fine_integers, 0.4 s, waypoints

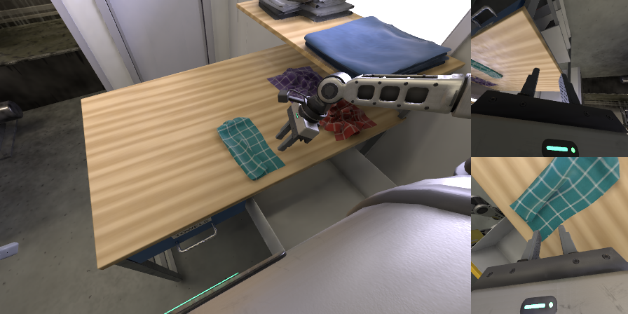R 396 -327 881, 19 36 -91, 90 -43 2, 35. L 354 321 967, 48 -31 -82, 55 84 0, 40. Base. Head -26 54. Camera 105 -32 1346, 52 -25 -81, -43 -90 0
39568,-32683,88136,-24337,-15515,-5269,3512,35448,32060,96655,7304,24370,-2256,3981,0,0,0,-4490,9507

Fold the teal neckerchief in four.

35198,-34297,87011,-25566,-11033,-8063,3512,35453,32063,96650,7303,24372,-2251,3981,-1,2,1,-4482,9505
